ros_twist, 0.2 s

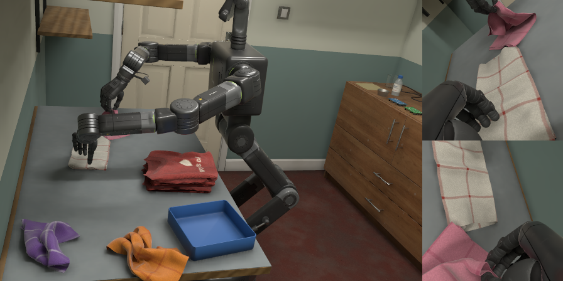R 499 -35 107, -1 -30 -95, 81 56 -18, 0, tips 17 42 122, 21 57 125, 4 57 124, -12 54 122, -28 55 110. L 590 282 47, 2 -18 -98, -10 98 -18, 36, tips 15 -21 124, 21 -73 125, 4 -72 125, -13 -72 122, -28 -75 109. Base. Camera 586 1742 784, -26 -88 -40, -96 23 13

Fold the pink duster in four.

right_twist: {linear: {x: 0.014, y: -0.040, z: 0.000}, angular: {x: -0.26, y: -0.18, z: -0.15}}
right_gripper: {position: 0.000}
right_thumb: {thumb_x: 0.000, thumb_y: 0.000, thumb_z: 0.000}
right_index: {index_x: 0.000, index_y: 0.000, index_z: 0.000}
right_middle: {middle_x: 0.000, middle_y: 0.000, middle_z: 0.000}
right_ring: {ring_x: 0.000, ring_y: 0.000, ring_z: 0.000}
right_little: {little_x: 0.000, little_y: 0.000, little_z: 0.000}
left_twist: {linear: {x: 0.000, y: 0.000, z: 0.000}, angular: {x: 0.00, y: 0.00, z: 0.00}}
left_gripper: {position: 0.036}
left_thumb: {thumb_x: 0.000, thumb_y: 0.000, thumb_z: 0.000}
left_index: {index_x: 0.000, index_y: 0.000, index_z: 0.000}
left_middle: {middle_x: 0.000, middle_y: 0.000, middle_z: 0.000}
left_ring: {ring_x: 0.000, ring_y: 0.000, ring_z: 0.000}
left_little: {little_x: 0.000, little_y: 0.000, little_z: 0.000}
cmd_vel: {linear: {x: 0.000, y: 0.000}, angular: {z: 0.00}}
